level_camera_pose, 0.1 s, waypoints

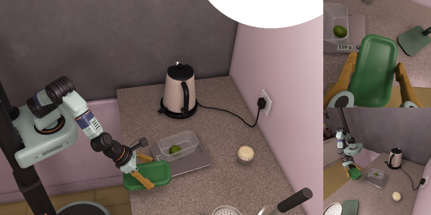R -47 947 648, 63 77 3, 7 -3 -100, 96. Camera 1080, 0 70 72, 100 0 0
R488737412563577503507497400096

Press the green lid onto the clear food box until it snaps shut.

R499737429562578508520494402083
